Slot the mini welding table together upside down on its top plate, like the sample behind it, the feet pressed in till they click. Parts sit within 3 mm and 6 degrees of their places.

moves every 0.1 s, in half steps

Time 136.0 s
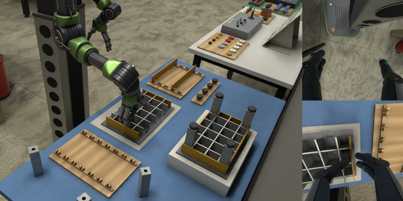C537 R492683462491599492446489417014t500484645i512515646m488515646e428622514 L440686629491599504410490543126t500575645i512426647m488426647e396581642

R500450500
R500472500t500500501
hold
hold
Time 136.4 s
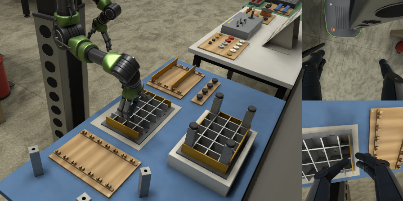C537 R492676462491599492446489417014t500484646i512515647m488515646e428622514 L440686629491599504410490543126t500575645i512426647m488426647e396581642

R500498500
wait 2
R502500501
R509500504500500497500
R520500509502502494500
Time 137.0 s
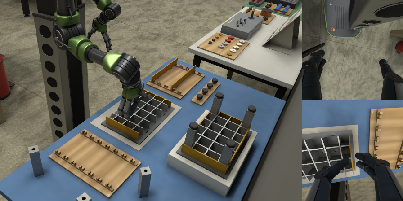C537 R493676462491599492445489417014t500484646i512515647m488515646e428622514 L440686629491599504410490543126t500575645i512426647m488426647e396581642

R537500517504502488500
R555502526505504482500
R572500536507506476500
R590498549510508473500
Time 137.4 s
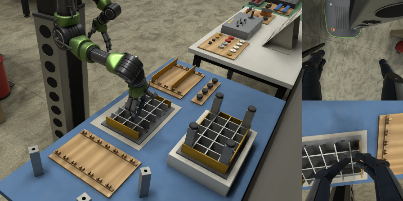C537 R502676467501600495443497418014t500484646i512515647m488515646e428622513 L440686629491599504410490543126t500575645i512426647m488426647e396581642

R605494559513510468500
R617488573519512462500
R627482587526516460500
R634474602533520457500
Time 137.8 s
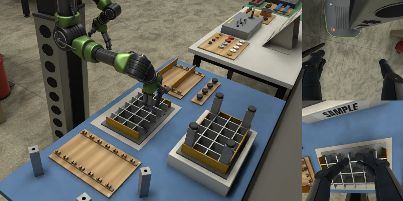C537 R521675478520598505438517423014t500484646i512515647m488515646e429622513 L440686629491599504410490543126t500575645i512426647m488426647e396581642

R636464613540524457500
R635456624546528459500
R632448632555532463500
R623442638563534466500
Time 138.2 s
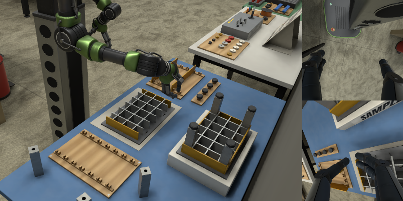C537 R543668499542588524435547441014t500484646i512515647m488515646e430622512 L440686629491599504410490543126t500575645i512426647m488426647e396581642

R613440641571538472500
R602440640577540481500
R589446638585544491500
R575456633589546502500
